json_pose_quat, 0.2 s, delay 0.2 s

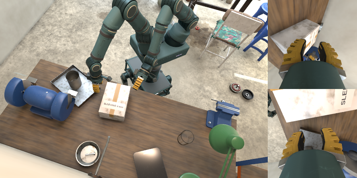R 210 -588 130, 17 -2 -98, 78 -61 15, 45. L 332 -388 155, 46 -75 -47, 39 -30 87, 36. Camera 749 -719 1124, -38 29 -88, 47 88 9
{"right": {"position": [0.210, -0.588, 0.130], "rotation": [0.049, 0.894, 0.439, 0.073], "gripper": 0.045}, "left": {"position": [0.332, -0.388, 0.155], "rotation": [0.506, 0.801, 0.303, 0.098], "gripper": 0.036}}

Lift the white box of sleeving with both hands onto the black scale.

{"right": {"position": [0.210, -0.588, 0.124], "rotation": [0.050, 0.894, 0.438, 0.073], "gripper": 0.061}, "left": {"position": [0.333, -0.386, 0.146], "rotation": [0.506, 0.802, 0.303, 0.098], "gripper": 0.035}}
